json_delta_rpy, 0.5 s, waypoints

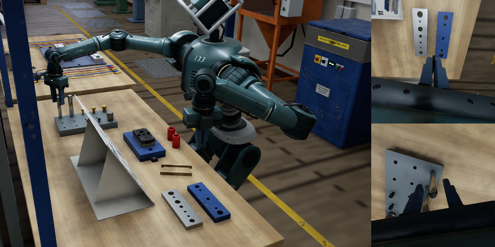R 588 -406 119, 0 0 -100, 49 -87 0, 40. L 287 400 240, -1 -1 -100, -99 16 0, 5. Base. Camera 800 1300 809, -41 -80 -43, -90 44 4

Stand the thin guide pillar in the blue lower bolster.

{"right": {"position": {"x": -0.1, "y": 0.5, "z": -0.5}, "rotation": {"roll": 0.5, "pitch": -0.1, "yaw": 0.0}, "grip": 0.00}, "left": {"position": {"x": 0.0, "y": 0.0, "z": -0.1}, "rotation": {"roll": 0.1, "pitch": 0.1, "yaw": -0.3}, "grip": 0.00}, "base": {"forward": -0.1, "left": 0.3, "turn_left": 0.0}}
